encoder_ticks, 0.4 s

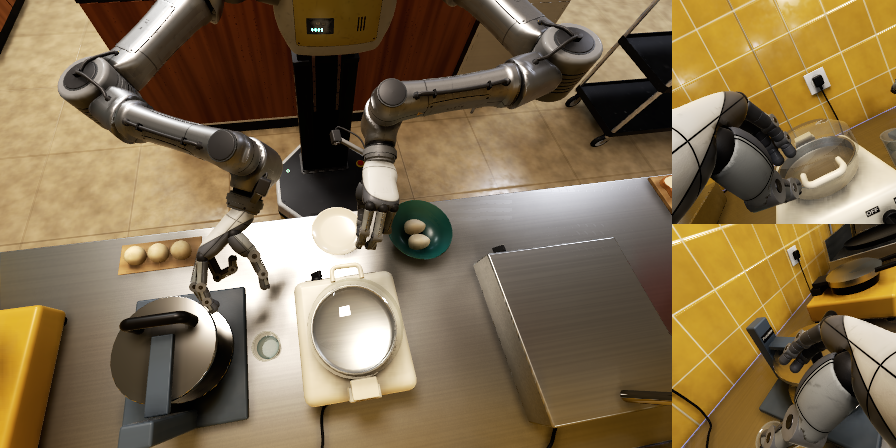R joints 59 57 -51 106 -164 88 -31, 760 -273 217, 82 22 -53, 26 -97 0, 75, tips 11 5 134, 25 97 136, 6 97 135, -11 43 71. L joints 82 39 -75 111 -164 77 -79, 679 -33 209, 53 -23 -82, -84 0 -55, 23, tips 15 -31 134, 25 -70 135, 7 -70 135, -11 -43 71. Torso joints 763. Camera 913 -144 778, -43 10 -90, 15 99 4
2715,2694,1473,3254,184,3047,1698,75,11,5,134,25,97,136,6,97,135,-11,43,71,2979,2492,1192,3316,181,2921,1146,23,15,-31,134,25,-70,135,7,-70,135,-11,-43,71,763

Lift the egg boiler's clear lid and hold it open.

2716,2695,1474,3254,185,3048,1697,75,11,5,134,26,96,135,6,96,135,-11,43,71,3000,2478,1157,3297,180,2912,1177,23,15,-31,134,25,-69,135,7,-69,135,-10,-43,70,762
